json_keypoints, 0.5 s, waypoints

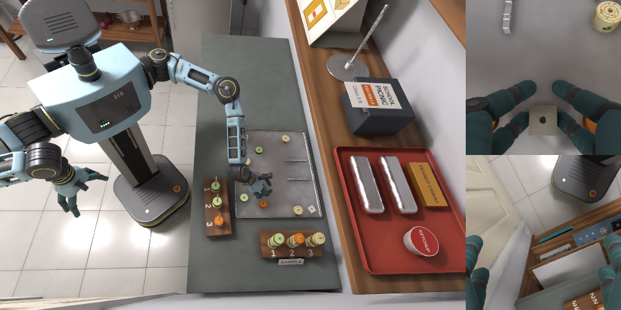R 302 -220 273, 0 0 -100, -39 92 0, 112, tips 19 -66 131, 19 66 131, -19 66 131, -19 -66 131. L 637 328 38, 42 49 -76, 75 -66 -1, 13, tips 19 15 131, 19 -14 130, -19 -20 131, -19 20 131. Base. Camera 765 -105 1027, -31 38 -87, 68 73 8
{"right": {"points": [302.7, -219.8, 393.1, 327.8, -280.3, 272.9, 276.5, -159.0, 273.2], "thumb": [18.6, -65.9, 131.1], "index": [18.6, 65.7, 131.2], "middle": [-18.6, 65.7, 131.2], "ring": [-18.6, -65.7, 131.2]}, "left": {"points": [586.4, 269.2, 130.0, 649.9, 316.4, 38.3, 624.9, 338.6, 38.4], "thumb": [18.9, 15.5, 130.6], "index": [18.6, -14.2, 130.0], "middle": [-18.6, -20.1, 131.3], "ring": [-18.6, 19.8, 131.5]}, "base": [0.0, 0.0, 0.000]}

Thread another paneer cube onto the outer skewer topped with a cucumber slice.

{"right": {"points": [302.4, -219.5, 393.3, 327.4, -280.1, 273.2, 276.1, -158.8, 273.4]}, "left": {"points": [583.8, 265.1, 250.1, 646.4, 313.2, 158.3, 621.1, 334.7, 158.3], "thumb": [19.0, 15.8, 130.5], "index": [18.6, -14.7, 130.3], "middle": [-18.6, -13.9, 129.8], "ring": [-18.6, 13.6, 129.7]}, "base": [-0.2, 0.0, 0.000]}
